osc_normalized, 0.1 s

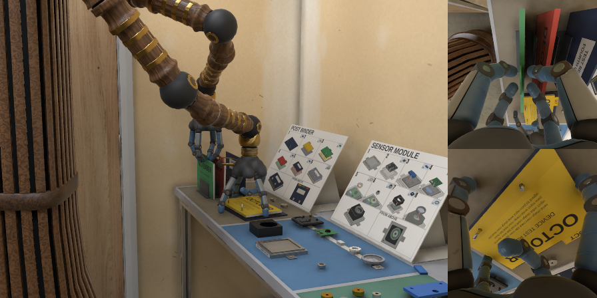R 574 181 21, 0 0 -100, 92 40 0, 65, tips 0 -110 179, 116 1 175, 0 -25 114, -115 0 175. L 421 428 153, 0 0 -100, 47 88 -1, 32, tips 0 25 179, 26 0 179, 0 -26 179, -25 0 178. Base. Camera 419 -1686 525, 3 99 -16, 100 -3 0

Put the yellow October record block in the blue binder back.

[0.000, 0.000, 0.000, 0.000, 0.000, 0.000, 0.34, 0.000, 0.000, 0.000, 0.000, 0.000, 0.000, 0.000, 0.000, 0.000, 0.000, 0.000, 0.000, -0.003, 0.000, -0.016, 0.000, 0.000, 0.000, 0.67, 0.000, 0.000, 0.000, 0.000, 0.000, 0.000, 0.000, 0.000, 0.000, 0.000, 0.000, 0.000, 0.000, 0.000, 0.000]
